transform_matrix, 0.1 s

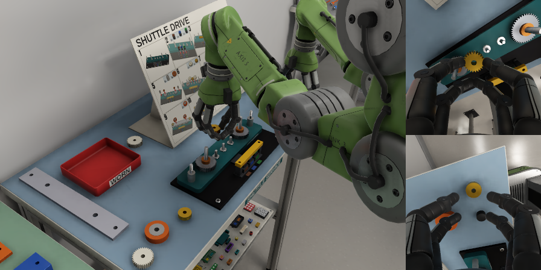R 384 -375 932, 0 0 -100, -97 26 0, 40, tips 18 -28 146, 18 28 147, -18 28 147, -18 -28 147. L 433 -10 984, 1 1 -100, -54 -84 -1, 23, tips 18 20 146, 18 -19 146, -18 -5 146, -18 6 146. Base. Camera 37 637 1530, 45 -67 -59, -82 -57 2
right matrix: -0.260 -0.966 0.004 0.384 -0.966 0.260 0.003 -0.375 -0.004 -0.003 -1.000 0.932; gripper: 0.040; thumb: 0.018 -0.028 0.146; index: 0.018 0.028 0.147; middle: -0.018 0.028 0.147; ring: -0.018 -0.028 0.147
left matrix: 0.842 -0.539 0.005 0.433 -0.539 -0.842 0.005 -0.010 0.002 -0.007 -1.000 0.984; gripper: 0.023; thumb: 0.018 0.020 0.146; index: 0.018 -0.019 0.146; middle: -0.018 -0.005 0.146; ring: -0.018 0.006 0.146
base: 0.000 0.000 0.000

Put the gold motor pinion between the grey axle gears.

right matrix: -0.253 -0.968 0.003 0.384 -0.968 0.253 0.004 -0.375 -0.005 -0.001 -1.000 0.932; thumb: 0.019 -0.028 0.146; ring: -0.018 -0.028 0.146
left matrix: 0.861 -0.509 0.000 0.418 -0.509 -0.861 -0.003 -0.034 0.001 0.002 -1.000 0.961; gripper: 0.008; thumb: 0.018 0.009 0.143; index: 0.018 -0.002 0.140; middle: -0.018 0.009 0.138; ring: -0.018 -0.009 0.139
